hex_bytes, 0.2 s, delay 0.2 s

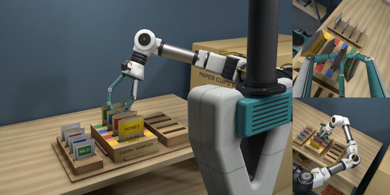R -106 416 996, -36 89 -29, -54 6 84, 30, tips 0 -25 199, 16 12 198, -16 12 198. Camera 538, 0 33 94, 100 0 0

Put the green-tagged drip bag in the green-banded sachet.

8727F9783800800800C708008008008008008007E77FD801
